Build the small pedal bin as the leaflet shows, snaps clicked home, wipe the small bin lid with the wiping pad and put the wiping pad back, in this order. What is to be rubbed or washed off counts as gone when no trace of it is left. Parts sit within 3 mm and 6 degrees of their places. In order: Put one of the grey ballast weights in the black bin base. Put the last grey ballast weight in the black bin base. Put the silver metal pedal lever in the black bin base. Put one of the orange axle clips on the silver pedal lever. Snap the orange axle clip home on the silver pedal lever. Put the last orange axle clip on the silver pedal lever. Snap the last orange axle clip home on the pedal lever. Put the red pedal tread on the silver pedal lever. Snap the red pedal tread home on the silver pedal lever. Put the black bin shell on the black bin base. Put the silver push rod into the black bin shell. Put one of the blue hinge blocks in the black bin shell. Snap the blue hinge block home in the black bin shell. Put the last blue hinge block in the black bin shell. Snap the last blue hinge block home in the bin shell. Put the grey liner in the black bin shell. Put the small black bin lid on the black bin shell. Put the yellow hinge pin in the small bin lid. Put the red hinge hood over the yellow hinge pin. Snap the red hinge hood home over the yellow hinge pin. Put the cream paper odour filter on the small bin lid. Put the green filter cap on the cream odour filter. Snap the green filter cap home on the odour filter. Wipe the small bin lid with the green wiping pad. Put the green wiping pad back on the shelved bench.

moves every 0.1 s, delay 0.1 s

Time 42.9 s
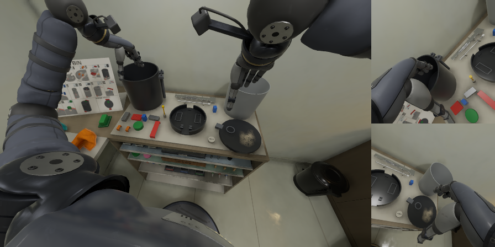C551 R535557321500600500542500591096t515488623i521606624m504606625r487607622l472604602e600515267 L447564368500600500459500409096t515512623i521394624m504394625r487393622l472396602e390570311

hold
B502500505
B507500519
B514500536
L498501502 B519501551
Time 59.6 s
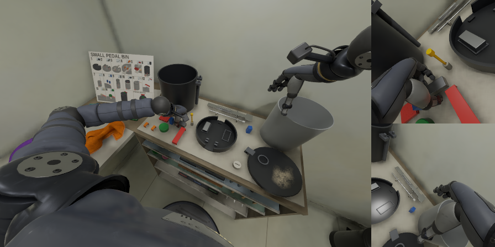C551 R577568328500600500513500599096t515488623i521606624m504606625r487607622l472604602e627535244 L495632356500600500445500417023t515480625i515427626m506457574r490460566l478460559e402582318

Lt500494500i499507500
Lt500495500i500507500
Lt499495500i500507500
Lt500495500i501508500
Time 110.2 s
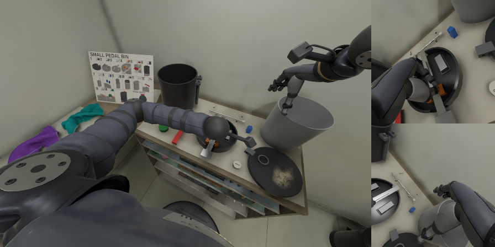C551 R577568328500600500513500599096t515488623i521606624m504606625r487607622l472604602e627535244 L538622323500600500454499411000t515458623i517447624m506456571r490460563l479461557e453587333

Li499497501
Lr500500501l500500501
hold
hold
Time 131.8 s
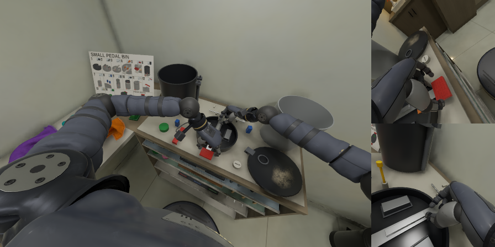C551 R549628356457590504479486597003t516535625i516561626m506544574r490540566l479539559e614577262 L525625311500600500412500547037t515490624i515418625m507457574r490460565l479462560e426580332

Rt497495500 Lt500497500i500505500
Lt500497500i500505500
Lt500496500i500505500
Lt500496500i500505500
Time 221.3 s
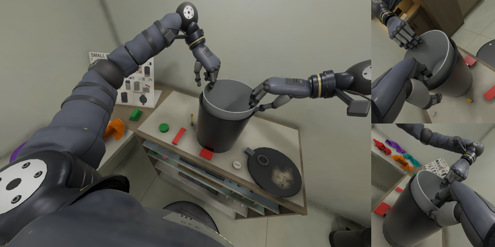C551 R558574324467593515417464543000t516540623i521552626m505549625r488552621l474557609e631546239 L519574356500600500423500564018t515476624i514428625m507457574r490460566l479461559e439554339

R503500498t500499500i500501500m500501500r500501500l500501500 Li501505500
R503500498t500498500i499502500m502502500r500502500l500502500 Li501507500
R503500498t500501500i499499500m501500500r500501500l500500499 Li501509499
R503501498t500499499i500499499m501500499r500501500l500501500 Li501510499
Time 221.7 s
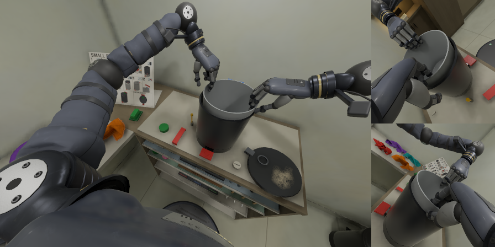C551 R558574324468593515417464543001t516538623i521556626m504552626r488554621l473559609e631546239 L519574356500600500423500564020t515476624i514425626m507457574r490460566l479461559e439554339

R503501498t500495500i500503499m501504499r500505500l500504500 Li501511498
R504501498t500490500i500513499m501511498r500510500l500511500 Li501512498
R504500497t500496501i500506498m500509499r500508500l499507500 Li501513497
R504500497t499493501i500509497m500513499r500511500l499512500 Li502512498
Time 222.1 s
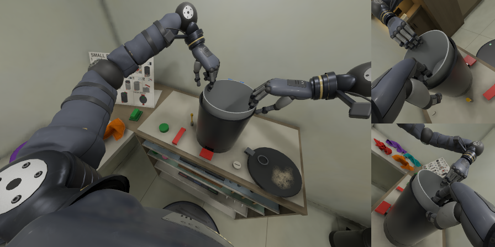C551 R559575323467593515417464543011t516534623i521561626m505558625r488560621l473565609e631547238 L519574356500600500423500564019t515476624i515427626m507457574r490460566l479461559e439554339

R503500498m499510499r500510500l499509500 Li502510498
R503500499i501503498
R502501499i501498499m499501500l500503499 L499500500
R501506499i501495499m500496501r500497500 L499505500
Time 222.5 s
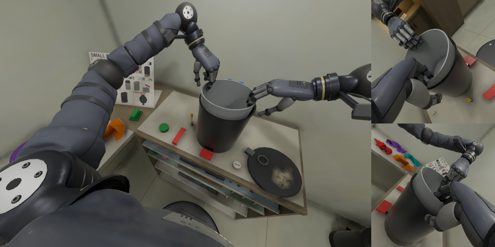C551 R560575323468593515417464543030t515528624i521574624m504572624r488573621l473577609e631547237 L519574356500600500423500564016t515476624i516433625m507457574r490460566l479461559e439554339

R500511499i500493499m500495501r500494500l500499500 L499511500i500505498
R500514500i500491500m500495501 L499515501i500505499
R501516499i500491500m500496500r500495500l500495501 L499515501i500505499
R501515499i500491500m500497500l500493501 L499514501i500505499
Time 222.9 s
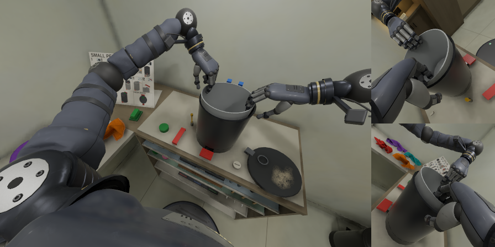C551 R560579323467593515417464543028t515527624i521572624m504568626r488570622l473578609e632549237 L519578356500600500423500564016t515476624i515432625m507457574r490460566l479461559e438556339

R501513499i499491499r500496500l500492500 L499512500
R501507499m500498499l500495500 L499508500
Ri499492499m500500499l500496500
Rm500501500l500497500
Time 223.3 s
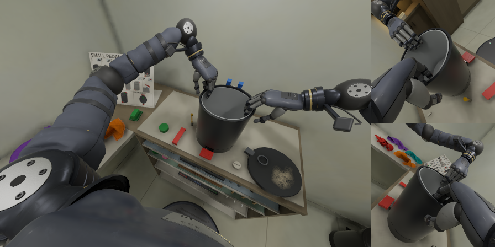C551 R560585323467593515417464543025t515527624i521567625m504565625r488566622l472571609e632552237 L519584356500600500424500564017t515476624i515430625m507457574r490460566l479461559e437559339

R501500498r499499499l500497500 L498499501
Rr499500500l500497500
Rr500501500 Li501509498
R501501499501500500500l501497499 L498499501501500500500
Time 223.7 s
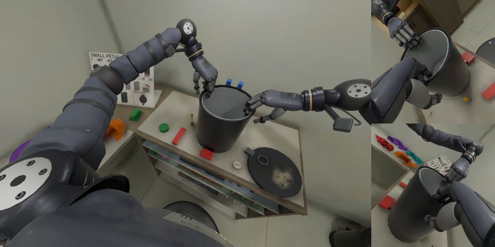C551 R560585323467593515417464543024t515527624i521566626m504566625r487565621l472570609e632552237 L519584356500600500424500565018t515476624i515429625m507457574r490460566l479461559e437559339

R501502499r501501500 L498499501502500500500
R501502499501500500500r500501500 L498500501i501510498
R501502499i501494498 L499502501
R501501500 L500502500i502511498
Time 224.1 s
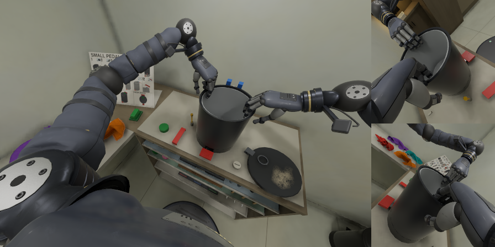C551 R560585323467593516417464542024t515527624i521566626m504566625r488566622l472569609e632552237 L519584356500600501424499565018t515476624i514429625m507457574r490460566l479461559e437559339

L501500498
R500500501i500495498l500498500 L502500498
L503500498i501510498m499499501
Ri499497499 L503500497
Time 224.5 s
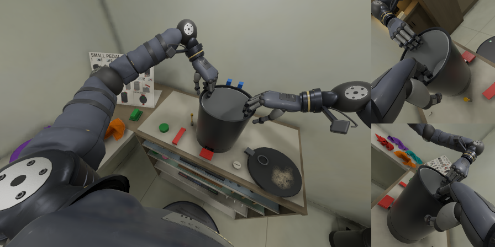C551 R560586323467593516417464542024t515527624i522564625m504566625r487567622l473568609e632553237 L519584355500600502424499565016t515476624i515432625m507457574r490460566l479461559e437559339

R500500500 L503500497i500506499
R498500502i499498499 Li500504499
R497500503i500499500l500500501 Li500501500
R498500502l500501500 Li500499500
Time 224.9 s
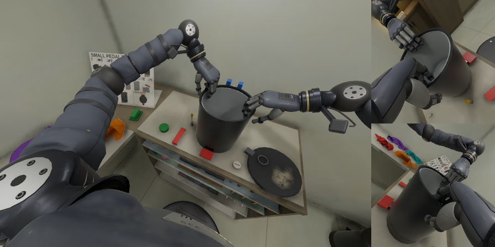C551 R559586324467593516417464542023t515527624i521563624m504566625r487567622l473567609e631553238 L521584355500600502424499564014t515476624i516438624m506456574r490460566l479461559e438559339

Ri500503501l500502500 Li500497501
Ri500503501 Li499495501
Ri500503501 Li499495501
R499498500 L500498500i499496500
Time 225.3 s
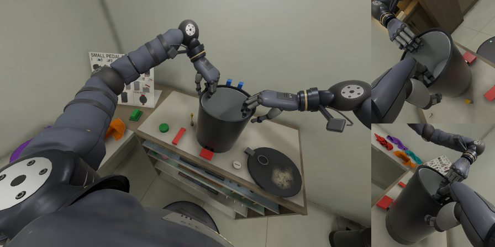C551 R559586324467593516417464542024t515527624i521565625m504566625r487567622l473569609e631553238 L521584355500600502424499564015t515476624i516435625m506456575r490460566l479461559e438559339

R499488500e499490501 L500487500
R500476500 L500476499e504485502
R500472499 L500473499
R500475499 L500475499
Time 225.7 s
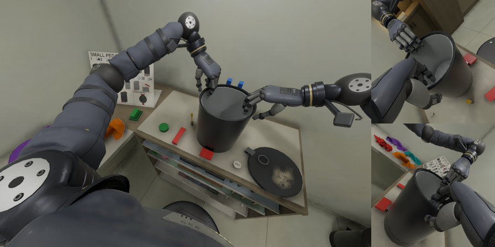C551 R559579324467593516417464542024t515527624i521566625m504566625r487567622l473569609e631548238 L520578354500600502424499565017t515476624i515432625m506456575r490460566l479461559e438555339

R500485500 L500485499
L500496500
hold
hold
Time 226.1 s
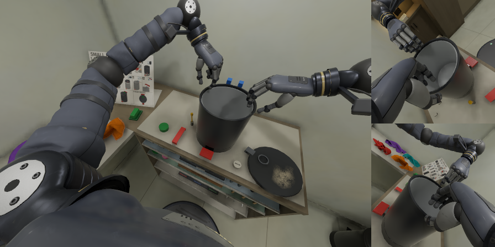C551 R559572324467593516417464542024t515527624i521566625m504566625r487567622l473569609e631546239 L520571354500600502424499564017t515476624i515431625m506456575r490460566l479461559e440552340

Ri500501500
Rt500496501i500506501m500497498r500499499
Rt500484502i498519502m501484486r501488493l501494499
Rt500471501i496531500m502477467r502477476l504481489
Rt501466498i495532497m502483460r502474457l506471471
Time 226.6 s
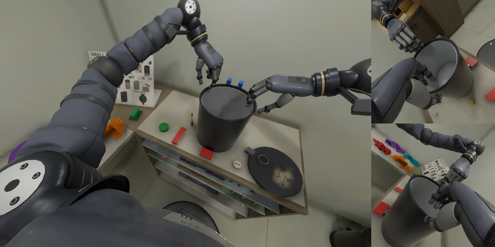C551 R559573324467593516417464542030t515523625i521573627m504561622r488564620l473568609e631546239 L521571354500600502424499565017t515476624i515431625m506456575r490460566l479461559e440552340

Rt501475497i496522496m501493465r502487457l505477460
Rr501496469l502489463
Rm500499491l501498481
Rm500500497r500500495
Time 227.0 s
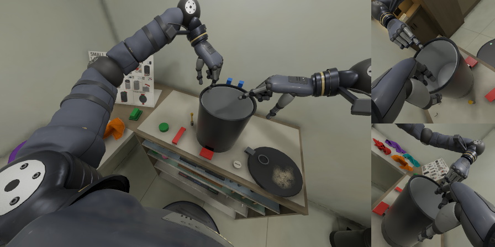C551 R559573324467593516417464542070t515489624i516605624m506544578r490540572l479538569e631546239 L521571354500600502424499565017t515476624i515431625m506456575r490460566l479461559e440552339

Rr500500498l501500498
hold
Rl500500498
hold
hold
Rl500501499
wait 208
R514501497498501499500t500508501i500486502 L505500485500496500500t500495500i500504500
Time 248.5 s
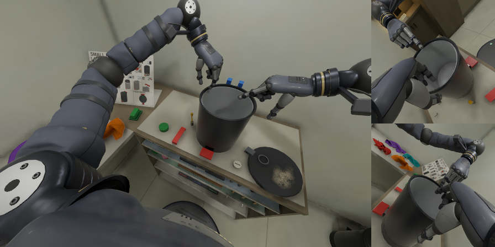C551 R559573324467593516417464542072t515488623i515606624m506544575r490540566l479539560e631546239 L520571354500600502424499564017t515476624i515431625m506456575r490460566l479461559e440552339

R530503494496503498500t500511501i500482502 L510500470500491499500
R541505491495505497500t500512501i500484501e506498481 L514499458501488498500t500495500
R546508490493506497500t500512500i500489500e505496482 L517499450501487497500t500496500i500504500
R547515491492506497500t500512500i500489500 L517500447500487496500t500497499i500503499m500500499
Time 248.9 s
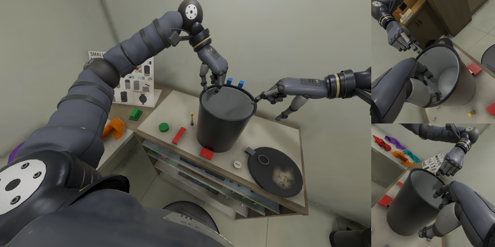C551 R570574322471595512418468548053t516498624i515589626m506544575r490540566l479539560e633546233 L524571343501600502417499555011t515471624i515435625m506456575r490460566l479461559e436553339

R545522492492506496500t500512500i500489500 L517501449500486496500t500498500i500502500m501500500
R540530494492506496500t500512500i500495500 L517500450500486497500t500496499i500504499m500500499e502489500
R535536494493506496500t500501500 L517500449500486497500t501490497i501510497m500500497r500500497l500500498
R530541494493506496500t500511499i501487498m500500498r500500498l500500498e501506496 L518504449500485497500t500499500i500501500m500501500r499500500l500501500
